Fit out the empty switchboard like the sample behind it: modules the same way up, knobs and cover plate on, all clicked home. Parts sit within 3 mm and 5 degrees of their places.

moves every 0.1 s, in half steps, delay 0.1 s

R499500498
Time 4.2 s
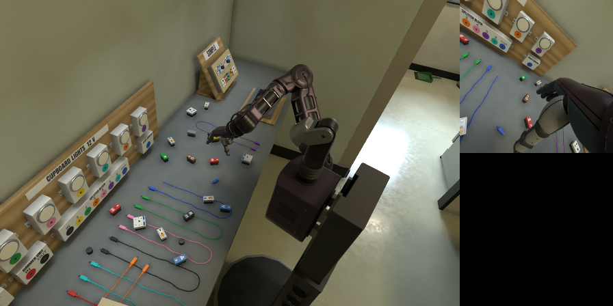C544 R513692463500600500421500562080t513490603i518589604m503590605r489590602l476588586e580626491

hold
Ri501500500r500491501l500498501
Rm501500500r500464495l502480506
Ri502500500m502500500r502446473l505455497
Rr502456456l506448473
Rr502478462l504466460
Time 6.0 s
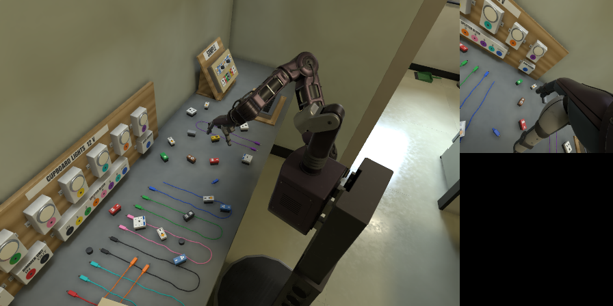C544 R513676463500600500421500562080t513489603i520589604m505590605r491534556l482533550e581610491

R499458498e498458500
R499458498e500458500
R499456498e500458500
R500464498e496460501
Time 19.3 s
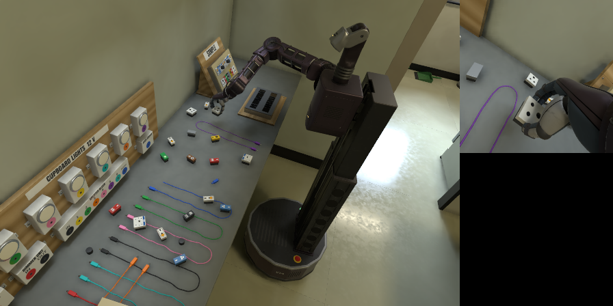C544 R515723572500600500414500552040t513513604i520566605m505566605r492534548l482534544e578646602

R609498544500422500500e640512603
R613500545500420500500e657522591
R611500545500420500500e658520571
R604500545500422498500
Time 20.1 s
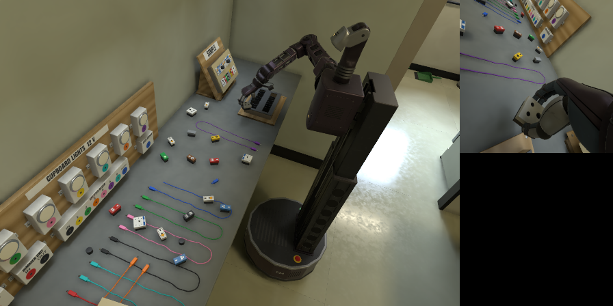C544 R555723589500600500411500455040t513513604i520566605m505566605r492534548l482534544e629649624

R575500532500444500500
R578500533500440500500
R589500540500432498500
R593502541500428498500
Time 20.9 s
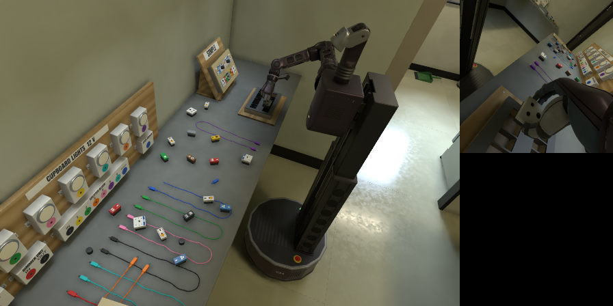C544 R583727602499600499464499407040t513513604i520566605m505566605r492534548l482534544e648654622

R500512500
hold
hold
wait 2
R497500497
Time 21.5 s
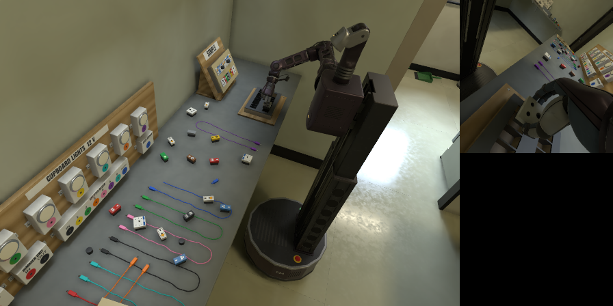C544 R583728602500600500464500407040t513513604i520566605m505566605r492534548l482534544e647654622

R496500499
hold
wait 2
R501502496
R501506496
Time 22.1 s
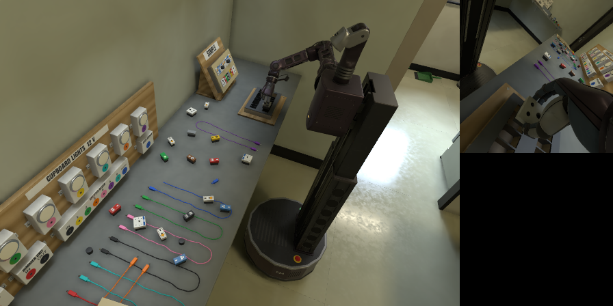C544 R583729602500600500464500407040t513513604i520566605m505566605r492534548l482534544e646654623

R500512498500502500500
R502518499
R502522499500502502500
R501520496
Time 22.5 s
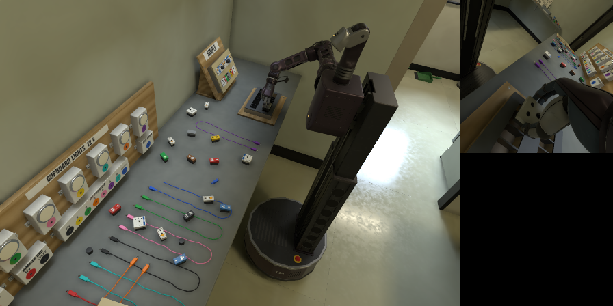C544 R583732602499600499463499407040t513513604i520566605m505566605r492534548l482534544e645654623

R499514498t500512498i500493499r500501499l500501499
R499508498
hold
hold
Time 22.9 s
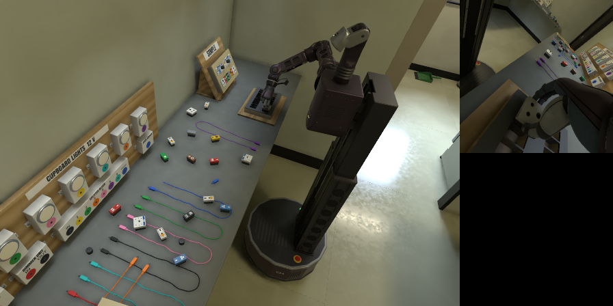C544 R583734602499600499463499407040t512513604i520565605m505566605r492535547l482535543e644654623

hold
R500502498
R500506498
R500508498
R499508498t501509499i500495500m499496500r500501500
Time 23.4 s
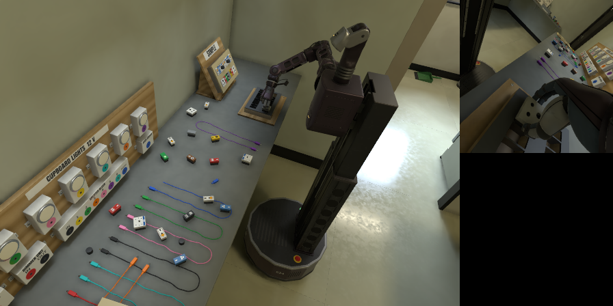C544 R583736602499600499463499407040t512513604i520565605m505566605r492535547l482535543e643654623

R499506498t500503500i500498500m500499500
Rt500499500i500501500m500501500r500499500
R500496498t500497500i500503500m500503500r500499500
R500490498t500496500i500504500m500504500
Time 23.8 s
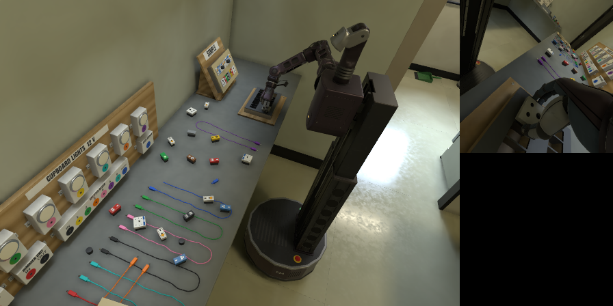C544 R583736602499600499463499407043t512511604i520567605m505567605r492535547l482535543e643654623

R500476498t500497500
R500466498t500507500i500493500m500493500r500499508l501498507
R499474498t500513500i500488500m500488500
Ri500488500m500488500l500499506
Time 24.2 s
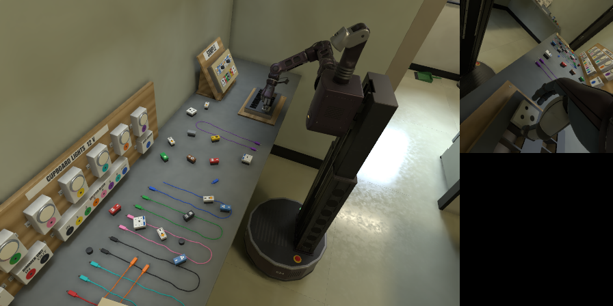C544 R583731602499600500463499407036t512515604i520563605m505564605r492533553l482533548e646654623

R498502500500500498500t500511500i500492500m500489500
Rt500503500i500495500m500495500
R500502500t500503500i500496500m500496500
R500502500498500500500t501500500i499499500
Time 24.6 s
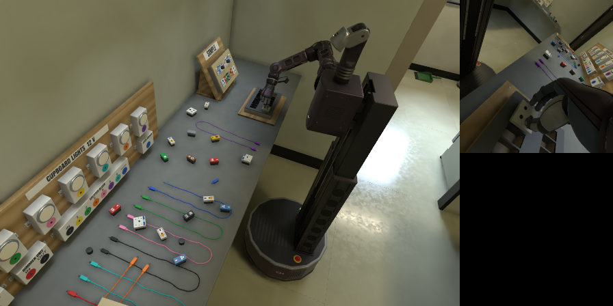C544 R583732603499600499463499407018t512523604i520554605m505554606r492534555l482533550e645654623

Rt501505499i499497499m500496499r500500499l500500499
R500504498t500501500i500498500m500499500r499500500l501500500
R499506498t500505499i500496499m500497499
R499510498t499500500i500501500m500501500r500500501l500500501
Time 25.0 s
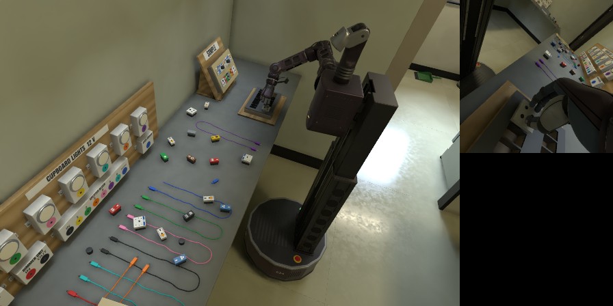C544 R583733603500600499463499407013t513526604i520552605m505552605r491534555l482533550e644654623

R499514498i500501500
R500516498t500499501
R500516498
R500518498
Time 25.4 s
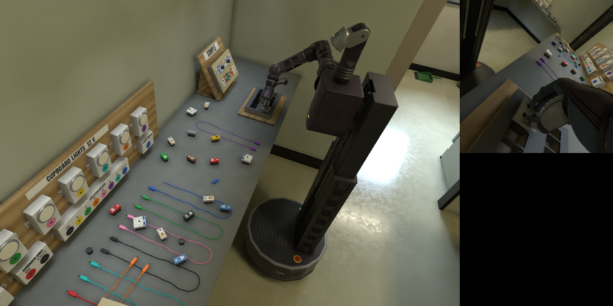C544 R583735603499600499463499407013t512526604i520552605m505552605r492534556l482533550e643654623

R500524498
R500530500i500501501m500501501
hold
R502526500t500496500i500504500m500504500
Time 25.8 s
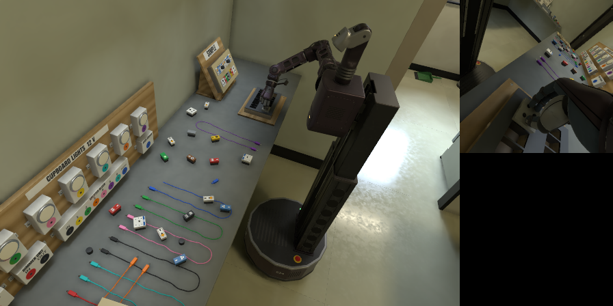C544 R583735602499600500463500407013t512526604i520552605m505552605r492534556l482533550e642654623

R502508500i500505500m500505500
R502490500t500495501i500505500m500505500
R500486498t501494502i500505501m500504501
Ri500501501m500501501
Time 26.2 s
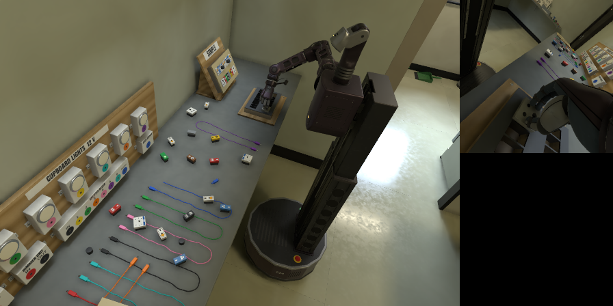C544 R583734603500600499463499407022t512522605i520557605m505557605r492534556l482533550e644654623

R499494494t500501500i500499500m500499500
hold
hold
R500486498
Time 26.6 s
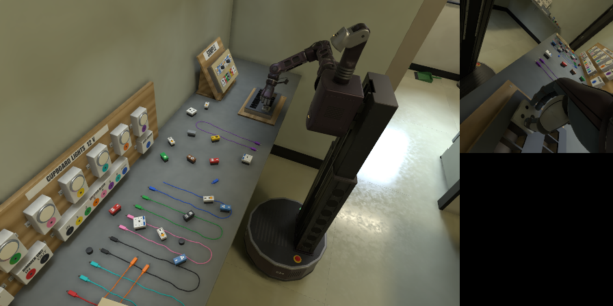C544 R583733603500600499463499407021t513522605i520556605m505556605r492534556l482533550e644654623

R497468497502502500500t500494500i500506500m500506500
R480454499502508499500t500492500i500508500m500507500
R456450502502518499500t500493500
R421466504502532499500i500503500m500503500
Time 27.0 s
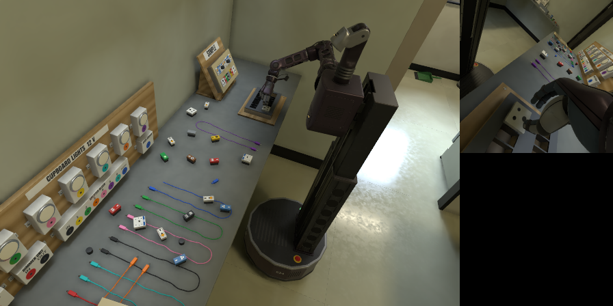C544 R579725603500600500458500409034t512516605i520563605m505562605r492534556l482533550e645653623

R394488506500544500500
R377502508500552500500
R374506509500554500500
R373504509502556500500
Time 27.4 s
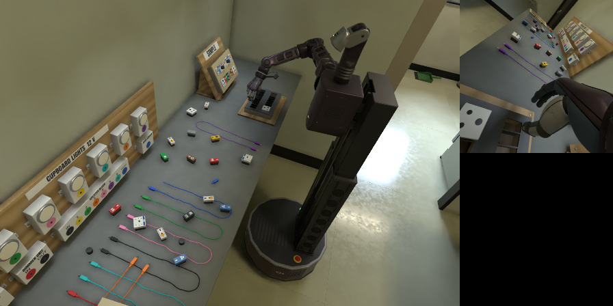C544 R556724605501600500430501429036t512515605i520564605m505563605r492534556l482533550e629652624

R373504509501556502500
R373506509501556502500
R373508509501554502500
R373506509501554502500
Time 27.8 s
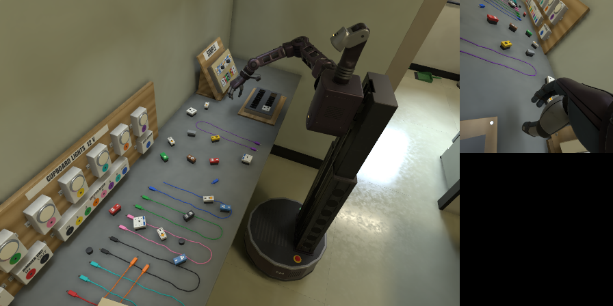C544 R530725607501600500408501460036t512515605i520564605m505563605r492534556l482533550e609651621

R373506509502556500500
R373504509502556500500
R379508508503552503500
R406522506503540503500e418540439
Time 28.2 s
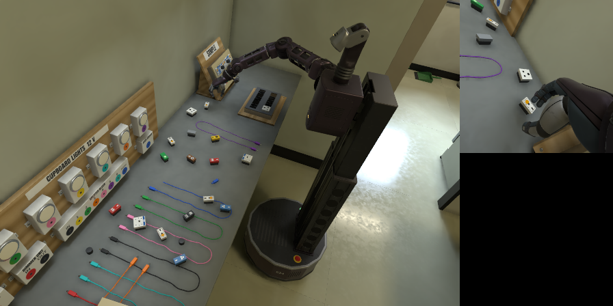C544 R504726609501600499400501497036t512515605i520564605m505563605r492534556l482533550e586651609

R433534505501530502500
R468540505502516500500
R489534502
R500518500
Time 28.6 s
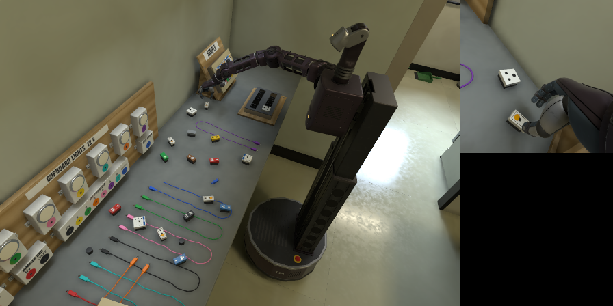C544 R495733609501600500401501510036t512515605i520564605m505563605r492534556l482533550e578660601

R502506500
R502500499
hold
hold
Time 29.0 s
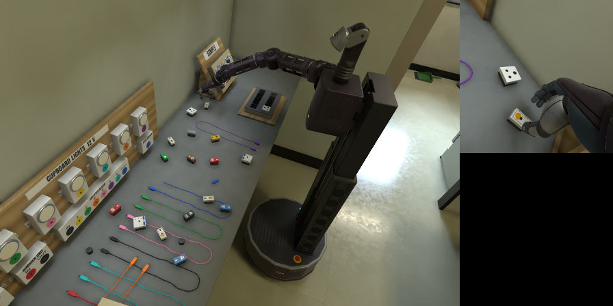C544 R495734610500600500401500510036t512515605i520563605m505563605r492534556l482533550e578661601

R504508499500504500500
R506520499500506500500
R507534497500506500500
R507540497
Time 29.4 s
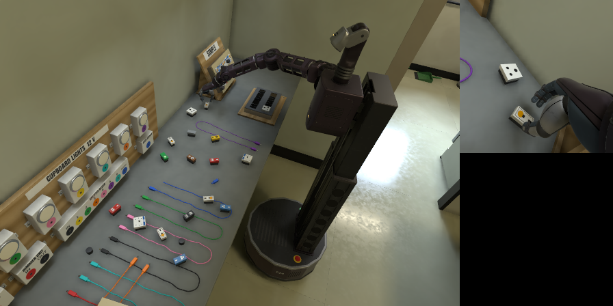C544 R496739610500600500401500514036t512515605i520564605m505563605r492534556l482533550e577663600

R504534499
R502524499t500508500i500495500m500494500
R501512496t500514500i500488500m500488500
R503504497502502500500m500488500
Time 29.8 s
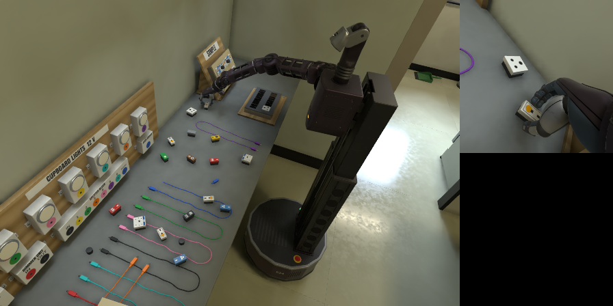C544 R496744610500600500401501514025t512521605i520559605m505558605r492534556l482533550e577668598

R502500499t500505500i500492500m500495500
R502500499500500500500t500503499i500499500m500499499
Rt501509497i499498499m500498498r500500499l500500499
Rt502514495i499496498m500495497r500500497l501500498
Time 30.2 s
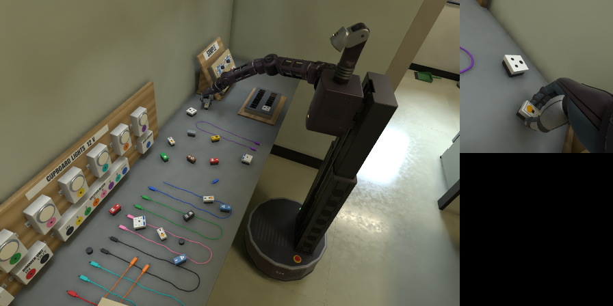C544 R496744610500600500401500514018t512524605i520555606m505555605r492534555l482533550e577668598

Ri499495498m500494498
Rt501513496i499494498m500493498l501500498
Rt501512497i499493498r500500498l500500498
Rr500500498
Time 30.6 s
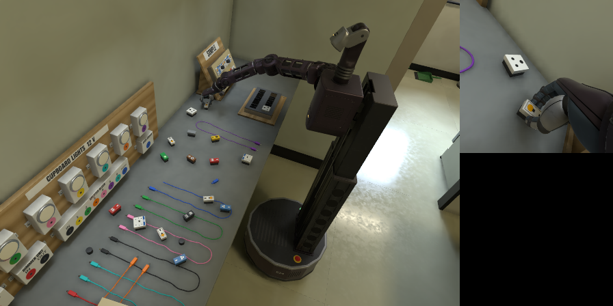C544 R496745610500600500401500514017t513525604i520555605m506555605r492534552l483533548e577668598

Rr500500498l500500498
R503498497
R505498497i500494499m499494498r500500498l500501498
hold
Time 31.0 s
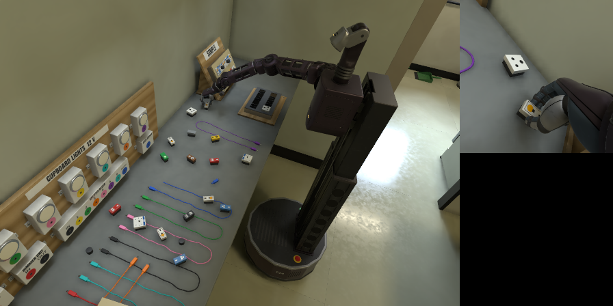C544 R497745610500600500401500514017t513525605i520555605m505555605r492533550l482534545e577668598

hold
Ri499494498r500501498l500501498
hold
R500490498
R500476498
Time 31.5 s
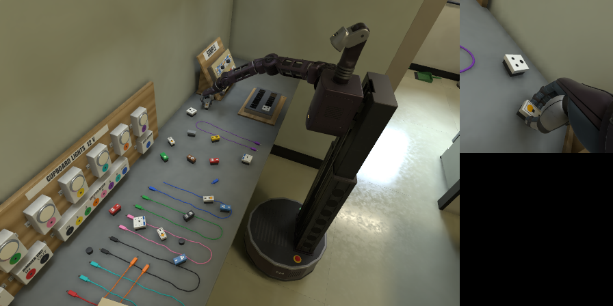C544 R497744610500600500401500514017t513525605i520555605m505555605r492534548l482535543e577667598

R500446498r499501499
R503412497
R503402497
R503416497
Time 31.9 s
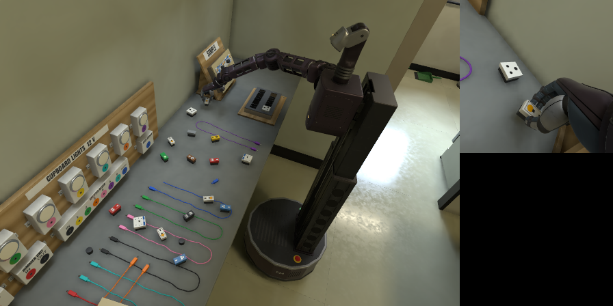C544 R497730610500600500401500514017t513525605i520555605m505555605r491535547l482535543e580656604

R501446496
R501476496
hold
hold
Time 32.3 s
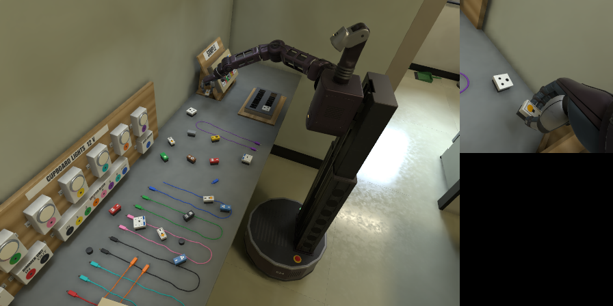C544 R497723610500600500401500514017t513525605i520555605m505555605r491535547l482535543e581652605

R502498499
B500501500
B499506497
B498516492
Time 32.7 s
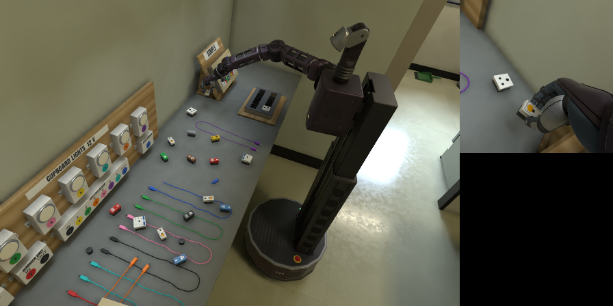C544 R497723610500600500401500515017t513525605i520555605m505555605r491535547l482535543e581652604

B497529486
B495540480
B494550476
B494557472
